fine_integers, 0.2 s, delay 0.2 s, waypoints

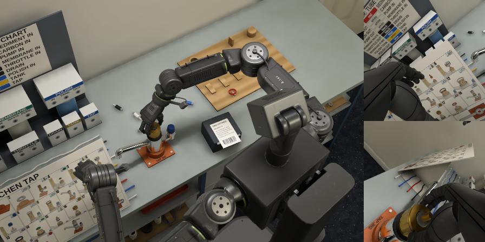R 493 110 173, 1 -2 -100, 0 100 -2, 43, tips 13 11 105, 20 67 105, 5 67 105, -8 34 49, -18 33 44. L 394 410 302, 0 0 -100, -100 0 0, 81, tips 13 10 103, 18 -89 104, 3 -90 105, -11 -90 102, -24 -88 86. Base. Camera -262 628 1597, 42 -36 -83, -65 -76 1
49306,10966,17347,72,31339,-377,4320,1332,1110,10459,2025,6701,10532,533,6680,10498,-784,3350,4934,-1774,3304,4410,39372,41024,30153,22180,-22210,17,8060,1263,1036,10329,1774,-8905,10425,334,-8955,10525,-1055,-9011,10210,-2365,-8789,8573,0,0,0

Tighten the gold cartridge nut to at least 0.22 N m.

49243,10912,17280,14468,27884,-74,2879,1382,2977,10152,1889,5841,10439,518,5756,10307,-884,3450,4734,-1774,3404,4310,39438,41027,30100,22196,-22211,0,8060,1263,1036,10329,1774,-8905,10425,334,-8955,10524,-1055,-9011,10210,-2365,-8789,8573,19,63,-3
